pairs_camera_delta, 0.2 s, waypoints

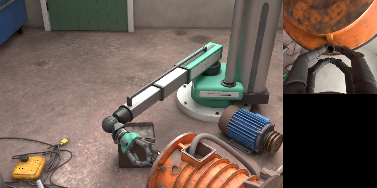R 33 261 1303, 67 53 -51, 53 -83 -16, 17, tips 19 -15 146, 18 18 145, -18 5 143, -18 -5 143. Camera 1184, -1 -86 -51

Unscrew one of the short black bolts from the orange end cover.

position x=+4 y=-5 z=+1 rotation rx=-16.4 ry=-11.8 rz=+11.4 grip=-15 thumb thumb_x=-1 thumb_y=+23 thumb_z=-11 index index_x=+0 index_y=-31 index_z=-15 middle middle_x=+0 middle_y=-24 middle_z=-15 ring ring_x=+0 ring_y=+24 ring_z=-15
